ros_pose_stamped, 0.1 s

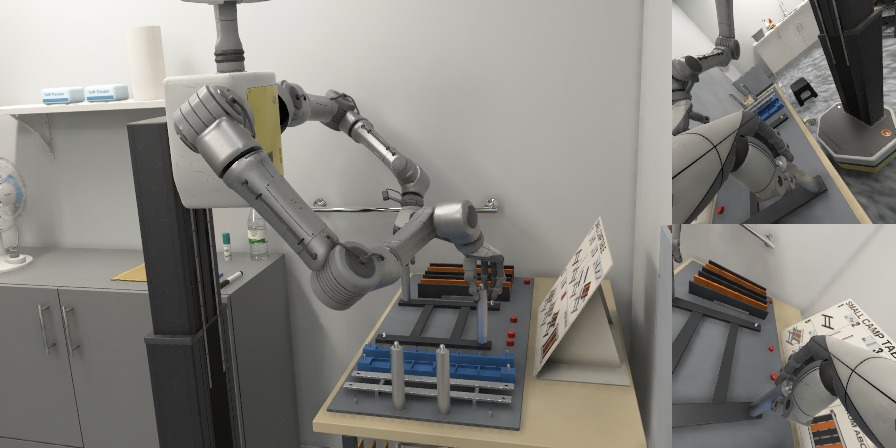R 580 96 143, 0 -1 -100, 58 81 -1, 16, tips 16 33 134, 24 64 135, 6 66 135, -11 61 131. L 370 378 145, 0 0 -100, 10 99 0, 16, tips 16 -33 133, 25 -63 135, 6 -67 135, -11 -61 132. Base. Camera 578 -1435 687, -21 95 -23, 98 20 -6
right_pose: {position: {x: 0.5805, y: 0.0957, z: 0.1432}, orientation: {x: -0.307, y: -0.952, z: 0.003, w: 0.000}}
right_gripper: {position: 0.0161}
right_thumb: {thumb_x: 0.0156, thumb_y: 0.0325, thumb_z: 0.1341}
right_index: {index_x: 0.0237, index_y: 0.0641, index_z: 0.1350}
right_middle: {middle_x: 0.0062, middle_y: 0.0655, middle_z: 0.1346}
right_ring: {ring_x: -0.0111, ring_y: 0.0610, ring_z: 0.1314}
left_pose: {position: {x: 0.3704, y: 0.3779, z: 0.1446}, orientation: {x: -0.050, y: -0.999, z: 0.000, w: 0.001}}
left_gripper: {position: 0.0156}
left_thumb: {thumb_x: 0.0158, thumb_y: -0.0333, thumb_z: 0.1335}
left_index: {index_x: 0.0250, index_y: -0.0635, index_z: 0.1347}
left_middle: {middle_x: 0.0061, middle_y: -0.0668, middle_z: 0.1347}
left_ring: {ring_x: -0.0112, ring_y: -0.0612, ring_z: 0.1315}
base: {forward: 0.0000, left: 0.0000, turn_left: 0.000}

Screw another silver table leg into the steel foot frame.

right_pose: {position: {x: 0.5807, y: 0.0966, z: 0.1415}, orientation: {x: -0.306, y: -0.952, z: 0.003, w: 0.001}}
right_gripper: {position: 0.0011}
right_thumb: {thumb_x: 0.0139, thumb_y: 0.0621, thumb_z: 0.1228}
right_index: {index_x: 0.0227, index_y: 0.0482, index_z: 0.1280}
right_middle: {middle_x: 0.0061, middle_y: 0.0561, middle_z: 0.1306}
right_ring: {ring_x: -0.0111, ring_y: 0.0614, ring_z: 0.1314}
left_pose: {position: {x: 0.3714, y: 0.3776, z: 0.1435}, orientation: {x: -0.050, y: -0.999, z: 0.001, w: 0.002}}
left_gripper: {position: 0.0005}
left_thumb: {thumb_x: 0.0078, thumb_y: -0.0593, thumb_z: 0.1235}
left_index: {index_x: 0.0225, index_y: -0.0486, index_z: 0.1287}
left_middle: {middle_x: 0.0058, middle_y: -0.0566, middle_z: 0.1302}
left_ring: {ring_x: -0.0116, ring_y: -0.0610, ring_z: 0.1315}
base: {forward: 0.0000, left: -0.0001, turn_left: 0.000}
